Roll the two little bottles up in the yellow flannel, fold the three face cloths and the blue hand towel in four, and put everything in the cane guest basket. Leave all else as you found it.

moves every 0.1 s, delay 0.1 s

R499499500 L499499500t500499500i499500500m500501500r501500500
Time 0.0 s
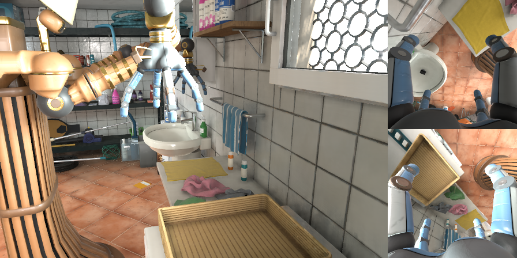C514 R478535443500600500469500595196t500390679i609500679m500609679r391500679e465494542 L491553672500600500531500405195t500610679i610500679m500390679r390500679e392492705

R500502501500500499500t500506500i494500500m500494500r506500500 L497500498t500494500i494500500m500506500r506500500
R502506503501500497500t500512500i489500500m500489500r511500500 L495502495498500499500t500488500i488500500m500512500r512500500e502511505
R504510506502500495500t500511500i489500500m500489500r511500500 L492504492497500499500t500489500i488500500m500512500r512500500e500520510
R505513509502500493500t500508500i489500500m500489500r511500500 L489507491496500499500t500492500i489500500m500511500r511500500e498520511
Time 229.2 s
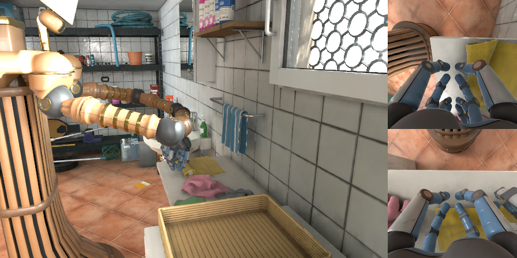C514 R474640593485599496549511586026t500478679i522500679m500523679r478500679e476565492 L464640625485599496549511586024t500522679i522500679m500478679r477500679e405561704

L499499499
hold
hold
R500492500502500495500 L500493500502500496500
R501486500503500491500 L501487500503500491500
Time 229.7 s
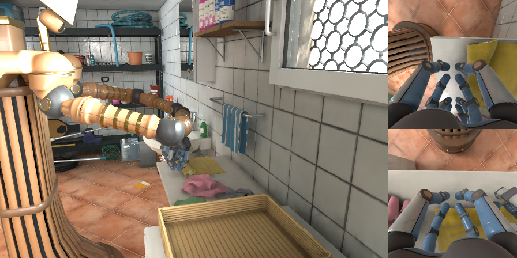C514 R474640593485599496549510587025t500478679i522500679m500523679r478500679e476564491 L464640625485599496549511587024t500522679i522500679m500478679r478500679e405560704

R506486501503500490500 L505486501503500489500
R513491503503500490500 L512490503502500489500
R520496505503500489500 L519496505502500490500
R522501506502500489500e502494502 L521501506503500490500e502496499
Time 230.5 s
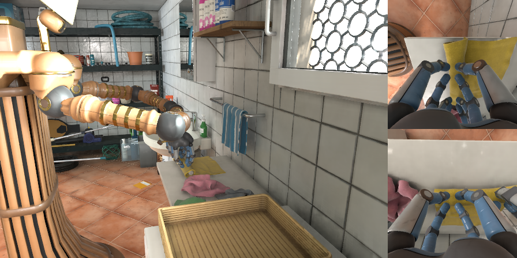C514 R487638596515599505549488587025t500478679i522500679m500523679r478500679e477560489 L477638628515599505549488586024t500522679i522500679m500478679r478500679e403557707

R503505500500500502500 L502506501499500502500
R505501501499500504500 L505501502498500505500
R506500502498500506500 L506499501498500506500
R506499502498500506500 L506499501499500506500
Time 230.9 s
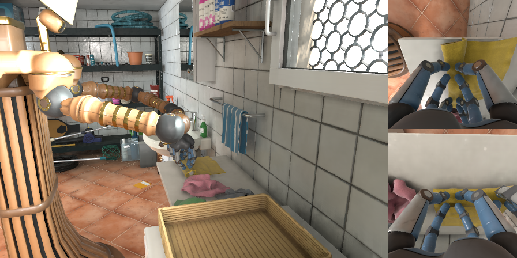C514 R488640597512599504549491587025t500478679i522500679m500522679r478500679e477561491 L478640629511599503549492587024t500522679i522500679m500478679r478500678e404558705

R507499501498500506500 L506499501499500506500
R507499501498500506500 L507499502499500506500r498501501
R506500501499500506500 L507499502498500506500
R505500501499500506500 L506500501498500506500r497501502
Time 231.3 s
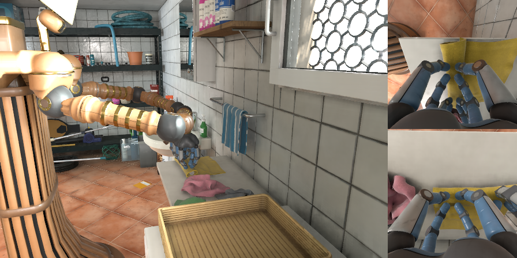C514 R491640597504600501550497587024t500478679i522500679m500521679r478500679e477561493 L481640629503600502550497587024t500522679i522500679m500478679r479500678e407558703

R506499502498500506500 L506500501499500506500
R506499502498500505500 L506500502499500506500r496500502
R506500501499500505500 L506501502499500506500
R506500501499500506500 L505501501499500505500r498500501
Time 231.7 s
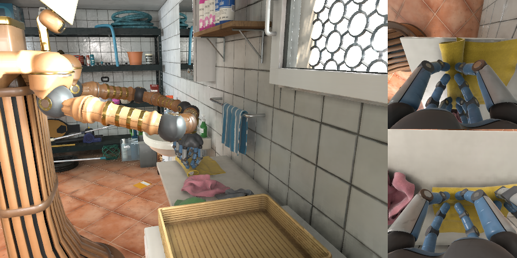C514 R494640598493600498549505587025t500478679i522500679m500522679r478500679e478562498 L484640630493600499550505587024t500522679i522500679m500478679r477500679e411558699

R506500501498500506500e501499513 L505500501498500505500i501500500r501500500
R505500502498500505500e501498513 L506500501498500505500m501499500
R507499502500500501500 L507499502500500502500r501500499
R508498502501500497500 L507498501501500498500
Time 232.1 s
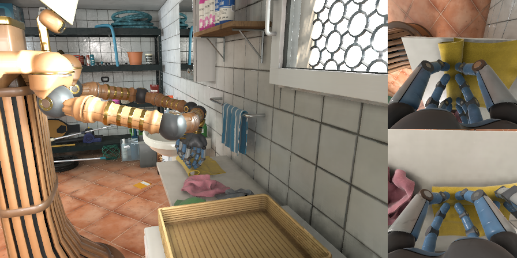C514 R496640599485599496549510587025t500478679i522500679m500522679r478500679e478561501 L486640631485599496549511586024t500522679i522500679m500478679r477500680e413559696

R507497501501500496500 L507498501501500496500e502495499
R506498501501500496500i500501499 L506498502501500495500e501496500
R507499501501500495500t500500499 L506498502501500495500m499500500
R506499502501500495500 L506498501501500496500
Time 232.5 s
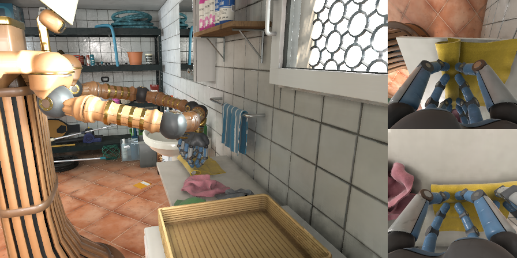C514 R500639600490599498549507587025t500478679i522500678m500522679r478500679e478560501 L490639632490600498550507587025t500522679i522500679m501477679r478500679e414557696

R506498502501500496500t500499500 L506498501502500496500
R506498501501500496500t500499500 L506499501502500496500m499500500
R506499501501500496500i501500501 L506499501501500496500m499500500
R506499502501500496500 L506499501501500496500
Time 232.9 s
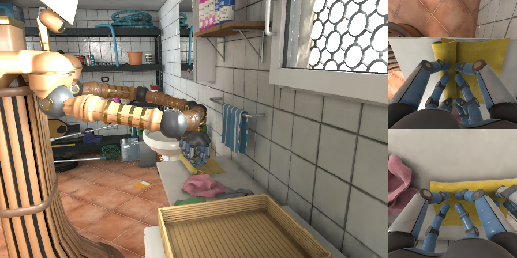C514 R503639601496600499549503587025t500478679i522500678m500522679r478500679e478559501 L493639633495600500550503587025t500522679i522500679m500478679r478500679e414556696

R505499502502500496500 L506499502501500496500
R505500501502500496500 L506499502501500496500
R506500501501500496500 L506500502501500495500
R506500502501500495500 L505500501501500495500
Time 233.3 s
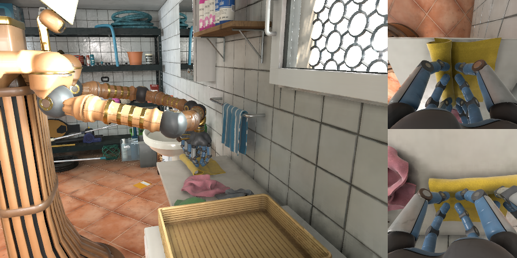C514 R506639602501600501549498587025t500477678i523500679m500522679r478500679e478559500 L496639634501600501550499587025t500522679i522500679m500478679r478500679e414556696

R505500502501500495500 L505500501501500496500
R504501501501500496500e501497503 L505500502501500496500
R502500500e501497503
Re500501502 L500500500
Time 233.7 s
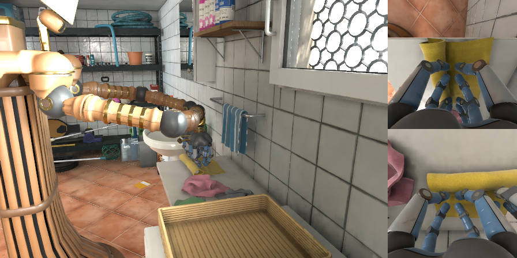C514 R510640602508600502549494587025t500477678i523500679m500522679r478500679e479558500 L500639634508600503550494587025t500522679i522500679m500478679r478500679e413556697

hold
hold
hold
hold
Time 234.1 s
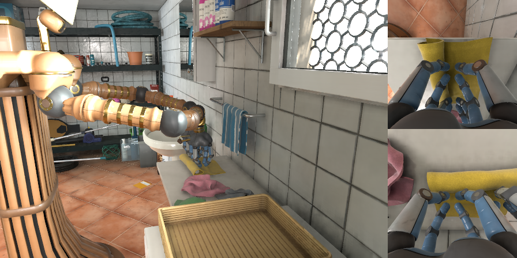C514 R510640602508600503549494587025t500477678i523500679m500522679r478500679e479558500 L500640634508600503550494587025t500522679i522500679m500478679r478500679e413557697

hold
R506502501500500503500 L503502501499500503500
R512505503499500505500 L507505502499500506500
R511510503498500506500 L508510502499500506500
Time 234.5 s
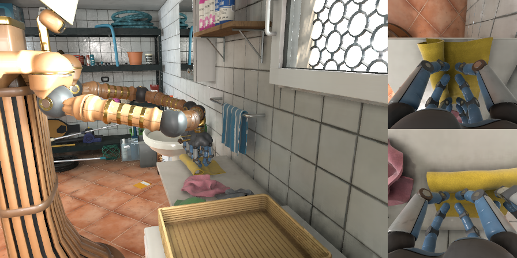C514 R511640603505600502549495587025t500477678i523500679m500522679r478500679e478559503 L501640635505600502550496587025t500522679i522500679m500478679r478500679e415557695

R507513502498500506500 L506512501498500506500e511505485
R503512501499500504500 L503512501499500505500
R501510500499501502500 L501509500500500502500
R500507499 L499507499
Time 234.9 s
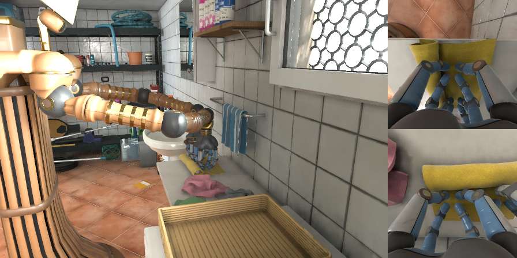C514 R514646604497600500549502587025t500477678i523500679m500522679r478500679e478562508 L503646635496600500550502587025t500522679i522500679m500478679r478500679e418559690

R499503500500500500500 L498504500
R497501499 L497501499
R495501498 L495501499m501500500
R492501497 L492501498
